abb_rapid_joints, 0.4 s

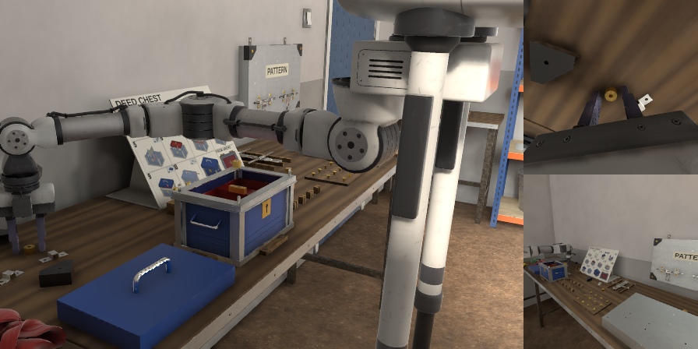R joints 5 91 -94 64 93 -87 -82, 817 292 16, 0 0 -100, -64 -77 0, 36. Torso joints 574. Base. Camera -33 864 445, 47 -84 -28, -87 -49 2
MoveAbsJ [5.2,91.0,-94.1,64.2,92.7,-86.8,-81.7], vmax, fine, tool0;
g_MoveTo 35.9;
Set_torso [574.3];
Set_base [0.0,0.0,0.0];

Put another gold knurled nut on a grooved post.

MoveAbsJ [5.4,90.9,-93.9,64.4,92.6,-86.6,-81.9], vmax, fine, tool0;
g_MoveTo 3.0;
Set_base [0.0,0.1,0.0];
